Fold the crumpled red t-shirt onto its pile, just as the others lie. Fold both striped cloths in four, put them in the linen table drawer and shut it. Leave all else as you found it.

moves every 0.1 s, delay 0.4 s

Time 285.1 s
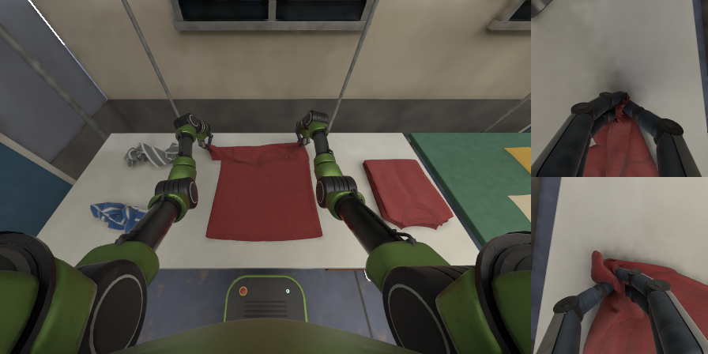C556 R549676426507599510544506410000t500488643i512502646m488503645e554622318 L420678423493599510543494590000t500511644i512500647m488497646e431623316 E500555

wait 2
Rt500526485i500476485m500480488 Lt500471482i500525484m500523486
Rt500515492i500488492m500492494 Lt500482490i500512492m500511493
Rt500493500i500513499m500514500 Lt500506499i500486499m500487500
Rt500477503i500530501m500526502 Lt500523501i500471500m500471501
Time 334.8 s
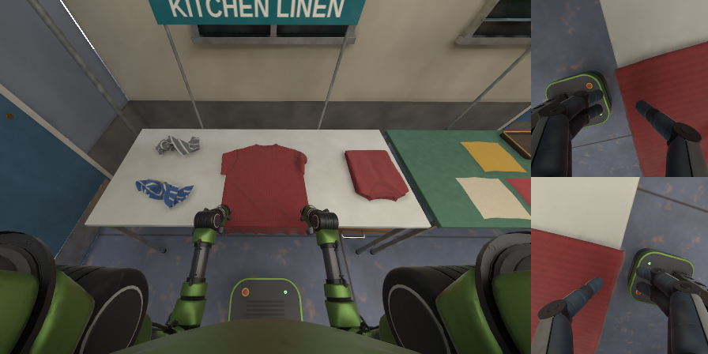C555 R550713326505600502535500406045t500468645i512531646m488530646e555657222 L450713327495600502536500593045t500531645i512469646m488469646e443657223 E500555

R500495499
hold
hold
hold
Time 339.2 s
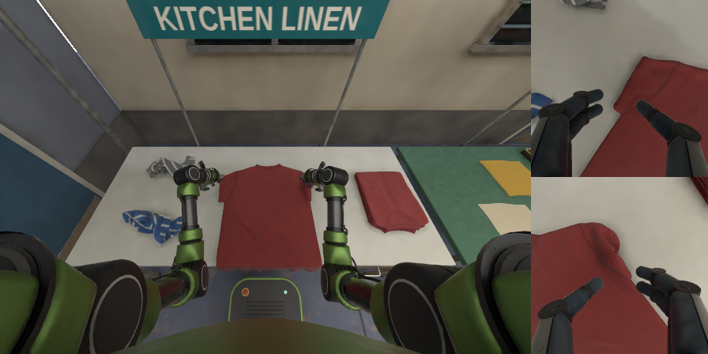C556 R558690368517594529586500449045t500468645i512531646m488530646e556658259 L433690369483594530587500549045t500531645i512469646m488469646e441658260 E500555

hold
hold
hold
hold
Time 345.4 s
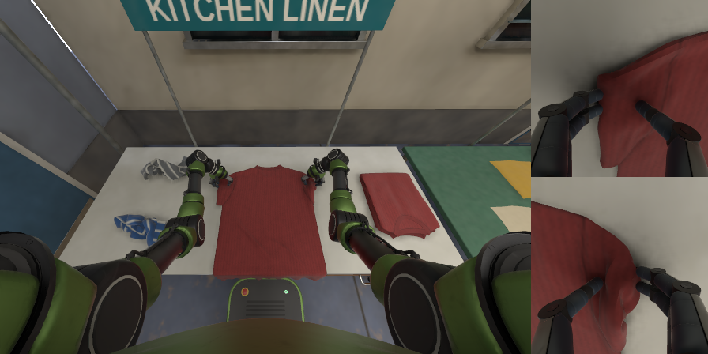C556 R564711385500600507600500501045t500468645i512531646m488530646e565642297 L440711383501600507600499501044t500531645i512469646m488470646e436644294 E500555

R496503499t500505500i500495500m500495500 L503503498i500505500m500505500
R495503498t500505500i500495500m500495500 L503503499t500496500i500505500m500505500
R495503498t500505500i500495500 L503503499t500496500m500505500
R495502498t500505500i500495500m500496500 L503503499t500496500i500505500m500505500
R495502499t500505500i500495500m500496500 L503503498t500496500i500505500m500505500
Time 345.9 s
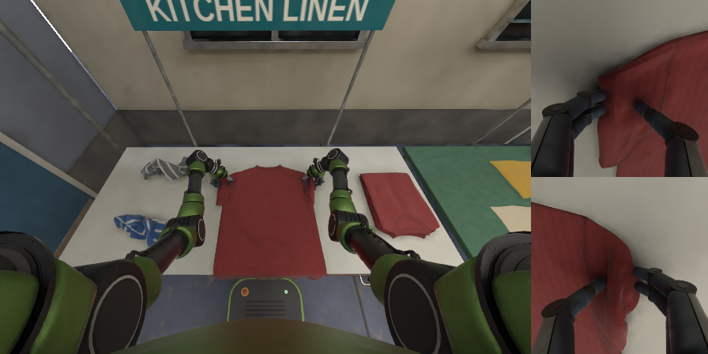C556 R563711385501600507600499501037t500473645i512526646m488528646e565642297 L440711383501600507600499501037t500528645i512474646m488474646e436644294 E500555

R495502499t500505500i500495500m500496500 L503503498m500505500
R495502499t500505500i500495500m500496500 L503503498t500497501i500505500m500505500
R496502498t500505500i500495500m500496501 L503503498t500497501i500505500m500505500
R496502498t500505500i500495500 L503503498t500497501i500505500m500505500
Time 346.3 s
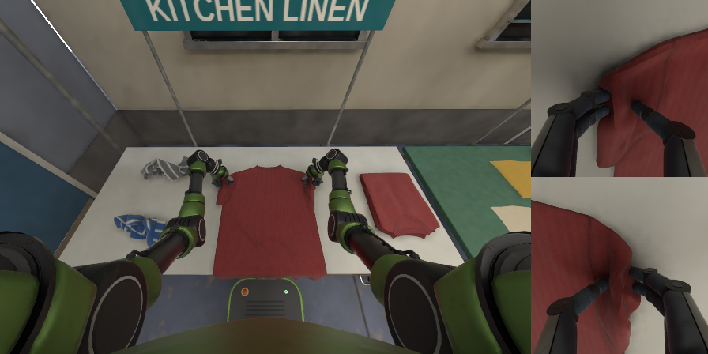C556 R562711385501600507600499501026t500479645i512520647m488524646e564642297 L442711383501600507600499501027t500524645i512479646m488480647e436644294 E500555

R496502499t500505500i500495500m500496501 L504503499t500496500i500505500m500505500
R495503499t500505500i500495500m500496500 L504503499t500496500i500505500m500505500
R495503499t500505500i500495500m500495500 L504503499t500496501i500505500m500506500
R495503498t500505500i500494500m500496500 L504503498t500496501i500506500m500506500
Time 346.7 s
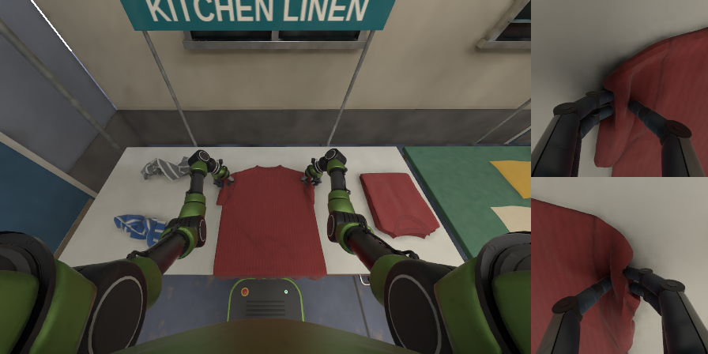C556 R561711385500600507600500501016t500484645i512515647m488520646e564642297 L443711383500600507600499501018t500520645i512485647m488485647e437644294 E500555

R495502498t500505500i500494500m500496501 L504503498t500496500i500506499m500506499
R495502498t500505500i500493499m500496500 L504504498t500495500i500507499m500507499
R495503498t500506500i500492499m500495500 Lt500499500i500507499m500507499
Rt500501499i500496498m500494500 L503504498t500501500i500503499m500508499
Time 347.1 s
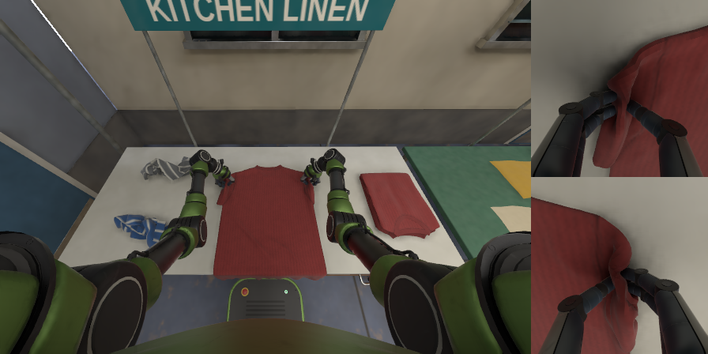C556 R560711385500600507600500501006t500490646i512510647m488516646e563642297 L444711383500600507600500501009t500515645i512489647m488490647e437644294 E500555

Rt500508496i500491496m500495498 L502504498t500488495i500512495m500512495
Rt500521489i500481491m500485494 Lt500475487i500521489m500521488
Rt500531481i500473486m500477489 Lt500467480i500528484m500527483
Rt500534477i500470483m500474487
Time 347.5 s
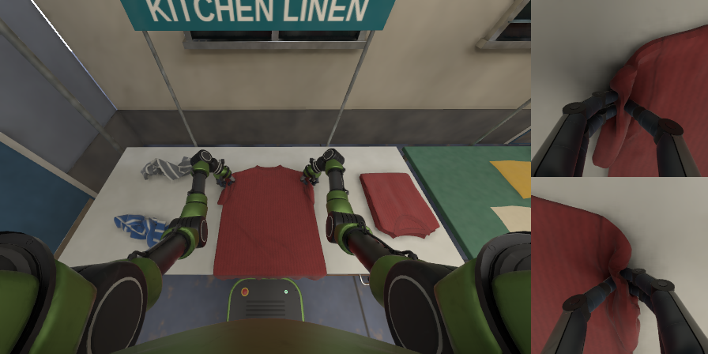C556 R559711385500600508600500501003t500492647i512509649m488515647e563643296 L445710383500600507600500501005t500514646i512490648m488492648e438645294 E500555

hold
Lt500470482
hold
hold
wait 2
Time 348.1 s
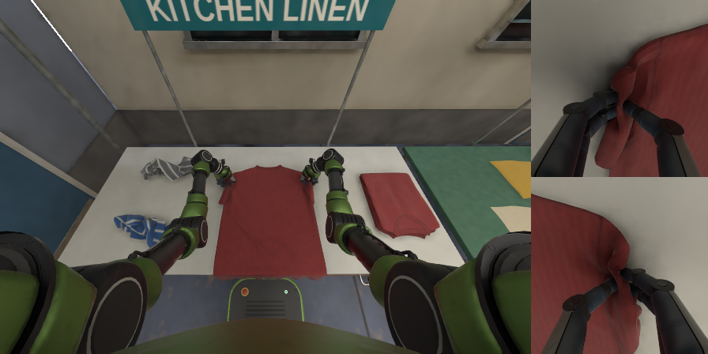C556 R558711385500600508600500501000t500494645i512508648m488512646e563643296 L446711383500600507600500501001t500511644i512492647m488494647e438645294 E500555

R500500499 L500501499500500500500
R500498500501500500500 L500499500501500500500
R500495503502500500500 L500496502502500500500
R500493506504500500500 L500493505504500500500
R500491510505500500500 L500492510506500500500
R500492513507500501500 L500492514507500500500
R500494517508500501500 L500494518508500500500
R500496520508500500500 L500496520508500500500
R500498522508500500500 L500498521508500500500
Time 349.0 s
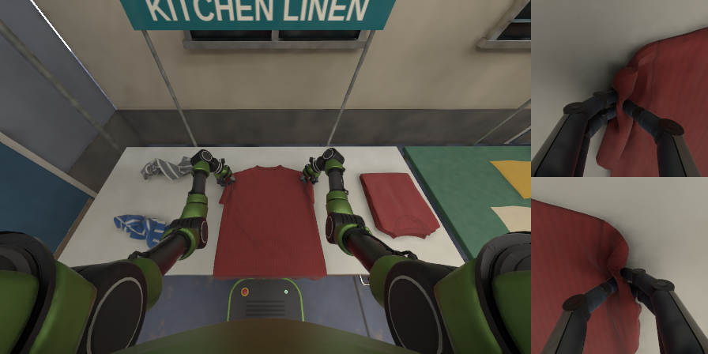C556 R558710386500600510600500501000t500494645i512508648m488512646e563643295 L446710384500600509600500501001t500511644i512492647m488494647e438645293 E500555

R499498522508500500500 L500499522508500500500
R500499522509500500500 L499499522509500500500
R500499521509500500500 L499498522509500500500
R500499522509500500500 L500499521509500500500
